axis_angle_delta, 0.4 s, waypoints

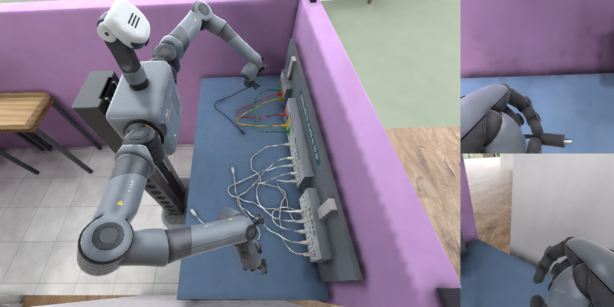R 443 -483 143, 40 11 -91, 9 -99 -8, 6, tips 17 31 108, 25 62 109, 6 44 75, -13 40 66. L 488 482 89, 40 3 -92, 45 -88 16, 0, tips 16 -37 107, 24 -53 109, 6 -45 63, -14 -43 56. Base. Camera 364 -569 984, -3 53 -85, 100 -1 -4

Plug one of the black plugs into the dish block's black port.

right position: 0.1 0.0 0.0; rotation: -0.35 0.93 -0.12 0.1; gripper: 0.6; thumb: 0.0 0.0 0.0; index: 0.0 0.0 0.0; middle: 0.0 -0.1 -0.1; ring: 0.0 0.0 0.0
left position: 7.6 2.4 -0.2; rotation: -0.74 -0.11 0.66 12.3; gripper: 0.0; thumb: 0.3 -1.3 -0.6; index: -0.1 1.3 -0.8; middle: 0.0 0.0 0.0; ring: 0.0 0.0 0.0
base: 0.0 0.0 0.0
